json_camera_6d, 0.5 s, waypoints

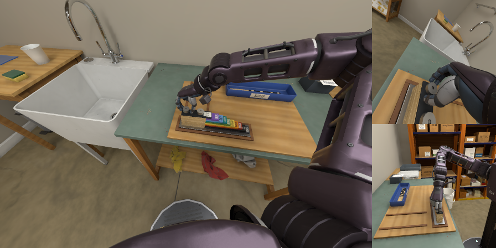R 2 -58 484, 1 63 78, -88 -37 30, 29, tips 13 18 105, 20 60 105, 5 60 105, -8 33 55, -18 32 49. Base. Camera 1303, 0 -62 -78
{"arm": {"position": [0.002, -0.058, 0.484], "rotation": [-0.473, 0.689, -0.549, -0.881, -0.366, 0.300], "gripper": 0.029, "thumb": [0.013, 0.018, 0.105], "index": [0.020, 0.060, 0.105], "middle": [0.005, 0.060, 0.105], "ring": [-0.008, 0.033, 0.055], "little": [-0.018, 0.032, 0.049]}, "base": [0.000, 0.000, 0.000]}

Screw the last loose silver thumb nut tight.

{"arm": {"position": [0.002, -0.059, 0.485], "rotation": [0.440, 0.704, -0.557, -0.898, 0.346, -0.271], "gripper": 0.030, "thumb": [0.013, 0.018, 0.105], "index": [0.020, 0.060, 0.106], "middle": [0.005, 0.060, 0.105], "ring": [-0.008, 0.033, 0.055], "little": [-0.018, 0.033, 0.050]}, "base": [0.000, 0.000, 0.000]}
